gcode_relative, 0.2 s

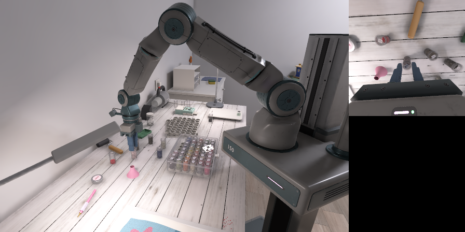R 469 -347 813, 0 1 -100, -62 -78 0, 26. Base. Camera 612 454 1276, -36 -85 -37, -92 39 0

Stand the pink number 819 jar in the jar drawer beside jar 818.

G91 G1 X-4.5 Y1.7 Z25.7 A0.0 B0.0 C0.0 S22.2
